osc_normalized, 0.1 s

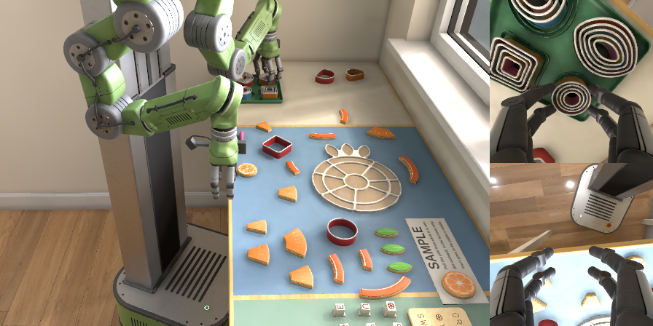R 239 -182 69, 0 0 -100, -33 95 0, 53, tips 18 -34 146, 18 35 146, -18 35 146, -18 -35 147. L 108 505 34, 2 4 -100, -81 58 1, 48, tips 19 32 147, 18 -32 146, -18 -31 146, -18 31 146. Base. Camera 621 -1024 825, -29 75 -60, 93 38 2

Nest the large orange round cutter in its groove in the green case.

[0.000, 0.000, 0.000, 0.000, 0.000, 0.000, 0.15, 0.000, 0.000, 0.000, 0.000, 0.000, 0.000, 0.000, 0.000, 0.000, 0.000, 0.000, 0.000, -0.001, 0.002, -0.004, 0.000, 0.000, 0.000, 0.47, 0.000, 0.000, 0.000, 0.000, -0.007, 0.002, 0.000, 0.000, 0.000, 0.000, 0.000, 0.000, 0.000, 0.000, 0.000]
